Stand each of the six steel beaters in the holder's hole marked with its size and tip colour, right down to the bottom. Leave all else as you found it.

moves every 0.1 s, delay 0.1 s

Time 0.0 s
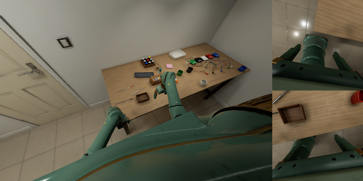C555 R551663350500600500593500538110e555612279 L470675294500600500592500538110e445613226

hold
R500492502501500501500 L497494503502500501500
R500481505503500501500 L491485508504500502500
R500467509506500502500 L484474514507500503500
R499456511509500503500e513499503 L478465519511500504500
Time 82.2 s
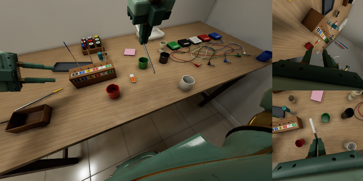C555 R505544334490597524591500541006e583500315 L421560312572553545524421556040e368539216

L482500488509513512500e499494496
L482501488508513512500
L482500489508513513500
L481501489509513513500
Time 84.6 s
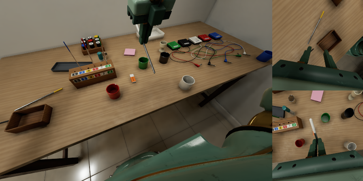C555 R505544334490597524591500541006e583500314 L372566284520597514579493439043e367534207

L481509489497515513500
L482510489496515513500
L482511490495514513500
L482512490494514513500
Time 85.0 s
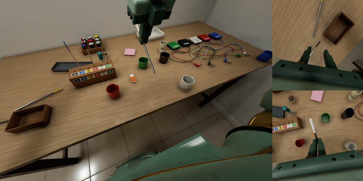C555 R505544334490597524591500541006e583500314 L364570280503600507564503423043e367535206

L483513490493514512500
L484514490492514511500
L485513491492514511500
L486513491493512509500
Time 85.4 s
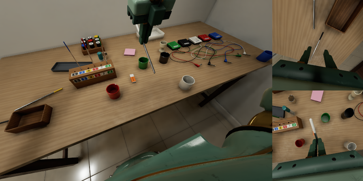C555 R505544334490597524591500541006e583500314 L356577275485599496544503410043e367538206

L487513491494509508500
L489511493495506505500
L493508495497504503500
L496505498
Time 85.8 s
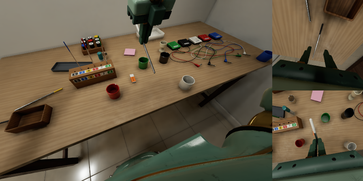C555 R505544334490597524591500541006e583500314 L351581273477597491535500406043e367539206

L499503499
hold
hold
hold
L502510501500500500490
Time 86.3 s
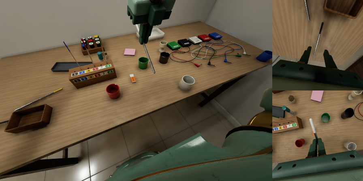C555 R505544334490597524591500541006e583500314 L351582272476597491534500406043e367540205

L502520503500501500500e500502501
L502525503e501506501
L501522501500501501500e501507500
L501518499e501507499
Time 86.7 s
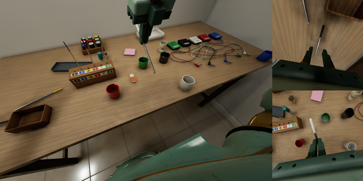C555 R505544334490597524591500541006e583500314 L351589274476597491533500406033e368541206

L500512500e500503499
L500508500
L501505499
L501502499
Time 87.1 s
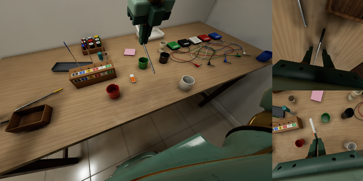C555 R505544334490597524591500541006e583500314 L351596274475596491533500406032e368543206

hold
hold
L501502499500500499468
hold
hold
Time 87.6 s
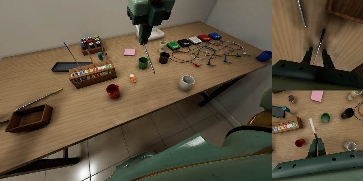C555 R505544334490597524591500541006e583500315 L351596274475597492533501406013e368543206

hold
hold
hold
L499495499
L499484499500500499500
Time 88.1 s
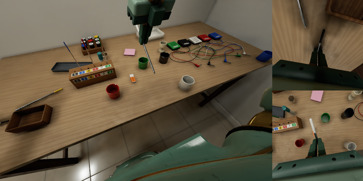C555 R505544334490597524591500541006e583500315 L351596274475597492533500406005e368543206

L499468501502499498500
L500454503505497496500
L501446506508495493500
L503444510509493490500
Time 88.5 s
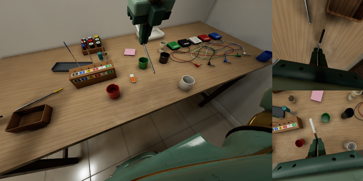C555 R505544334490597524591500541006e583500315 L351581275480598496535504407005e367538205

L510447515510493489500
L519450522512493489500
L527457527513492489500
L532468530513492488500
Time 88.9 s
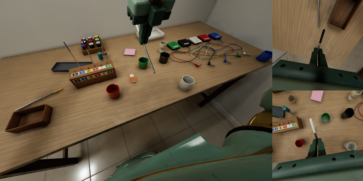C555 R505544334490597524591500541006e583500315 L355562281493599508544510411005e368533209

L535476531513492487500
L535481531513492487500
L535482530513491487500
L534482529514491487500
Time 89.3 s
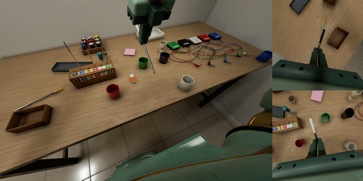C555 R505544334490597524591500541006e583500315 L369551293509596526557517420005e368531214

L533483527514492487500
L532484526514492487500
L531485525514492487500
L531486525514492487500
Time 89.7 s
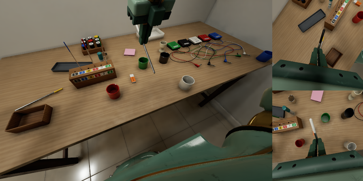C555 R505544334490597524591500541006e583500315 L383543305521586546570519431005e369532217

L531486524514492487500
L531487523514491487500
L531488521514491487500
L530490520514492487500e500507499
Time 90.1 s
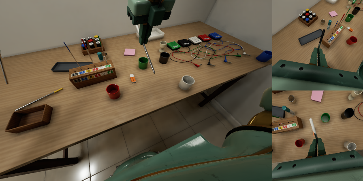C555 R505544334490597524591500541006e583500315 L397537316530569566582517445005e369536218

L530491520514492487500
L529492519514491488500
L530493518514491488500
L531495517514492487500
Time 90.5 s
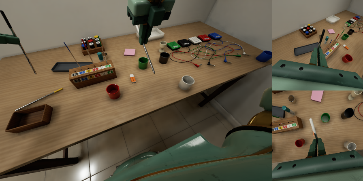C555 R505544334490597524591500541006e583500315 L408534324532552579590511457005e369538219

L532500517513492488500
L533507517512493490500
L527515513509496493500
L514523506
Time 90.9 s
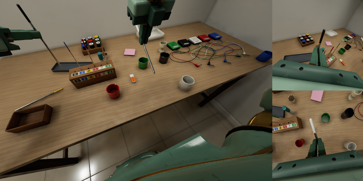C555 R505544334490597524591500541006e583500315 L422534332529530591595501469005e371547226

L504523500
L500516498
L500509499
hold
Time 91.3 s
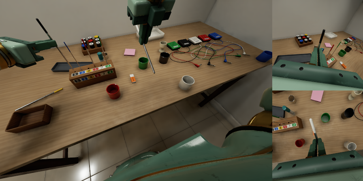C555 R505544334490597524591500541006e583500315 L424542333529527592595500470005e372551225

hold
L500500499
hold
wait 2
L500501499501500499500
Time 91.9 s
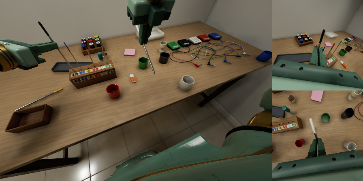C555 R505544334490597524591500541006e583500315 L424543333529527592595501470005e372552224

L500503499502500498500
L500504500
L500502500
L500501499
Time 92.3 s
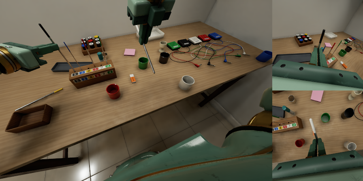C555 R505544334490597524591500541006e583500315 L424545333529525592595500470005e372553223

L500502499
L500502499
L500502500
hold
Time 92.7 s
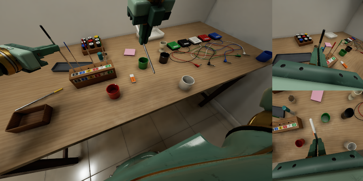C555 R505544334490597524591500541006e583500315 L423546333529525592595500470005e372554223

L501501499
L501500499
hold
hold
L500502499
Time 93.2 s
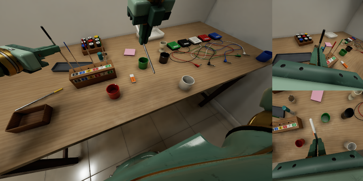C555 R505544334490597524591500541006e583500315 L423546333529525592595500470005e372554223

L500505499
L501509499
L501512499
L501514499
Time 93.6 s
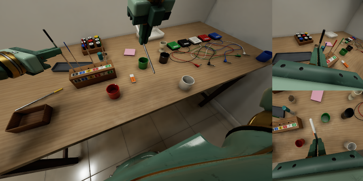C555 R505544334490597524591500541006e583500315 L424549333529525592595500470005e372555222

L500516499
L500515499
L500515499
L501512499
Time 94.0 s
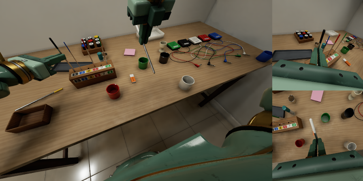C555 R505544334490597524591500541006e583500315 L423556333529525592595500470005e373558221

L501511499
L501508499
L500506499
hold
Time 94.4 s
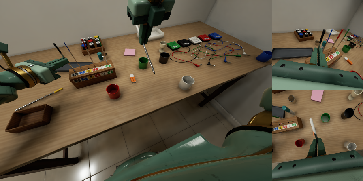C555 R505544334490597524591500541006e583500315 L424560333529525592595500470005e373561220

hold
L501501499500500500510
hold
hold
